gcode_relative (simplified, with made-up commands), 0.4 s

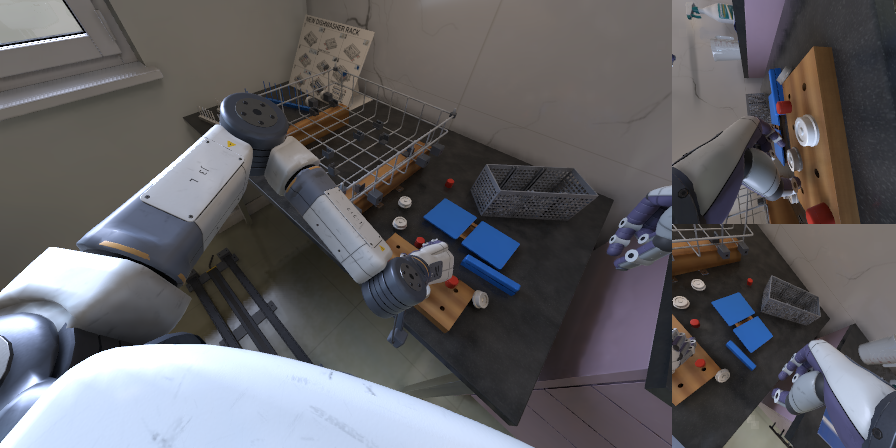R 392 -312 234, -25 6 -97, 94 -24 -26, 5, tips 15 32 125, 16 61 125, 6 44 74, -10 40 66, -21 39 59. L 435 -88 43, 72 19 -67, -26 97 0, 33, tips 15 -14 125, 15 -80 126, 6 -43 74, -10 -41 66, -21 -39 59. Base. Camera 122 21 512, 59 17 -79, 28 -96 0

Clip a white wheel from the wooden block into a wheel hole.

T1 G91 G1 X0.0 Y0.0 Z0.0 A0.0 B0.0 C0.0 S5.4
T2 G91 G1 X0.1 Y0.0 Z-5.2 A0.0 B0.0 C0.0 S31.5
T2 M100 (thumb) 0.0 -3.2 0.0
T2 M100 (index) 0.0 2.6 0.0
